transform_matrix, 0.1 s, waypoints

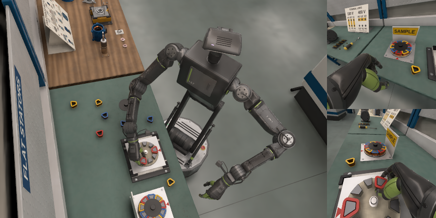R 531 -36 57, -20 45 -87, 92 40 0, 20, tips 15 23 124, 15 71 125, 6 45 62, -10 43 56, -22 41 51. L 496 331 142, 5 -42 -90, -99 -10 0, 29, tips 15 -16 125, 15 -77 125, 6 -43 74, -10 -40 66, -21 -39 60. Base. Camera 1048 243 1551, -50 -22 -84, -57 81 12
right matrix: -0.349 0.917 -0.195 0.531 0.798 0.400 0.450 -0.036 0.491 0.001 -0.871 0.057; gripper: 0.020; thumb: 0.015 0.023 0.124; index: 0.015 0.071 0.125; middle: 0.006 0.045 0.062; ring: -0.010 0.043 0.056; little: -0.022 0.041 0.051
left matrix: 0.089 -0.995 0.046 0.496 -0.900 -0.100 -0.424 0.331 0.427 -0.004 -0.904 0.142; gripper: 0.029; thumb: 0.015 -0.016 0.125; index: 0.015 -0.077 0.125; middle: 0.006 -0.043 0.074; ring: -0.010 -0.040 0.066; little: -0.021 -0.039 0.060
base: 0.000 0.000 0.000

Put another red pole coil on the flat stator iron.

right matrix: -0.349 0.917 -0.196 0.531 0.798 0.400 0.450 -0.036 0.491 0.001 -0.871 0.057; gripper: 0.004; thumb: 0.015 0.029 0.123; index: 0.016 0.065 0.124; little: -0.021 0.040 0.052
left matrix: 0.090 -0.995 0.048 0.496 -0.901 -0.102 -0.421 0.331 0.424 -0.005 -0.906 0.142; little: -0.021 -0.040 0.059
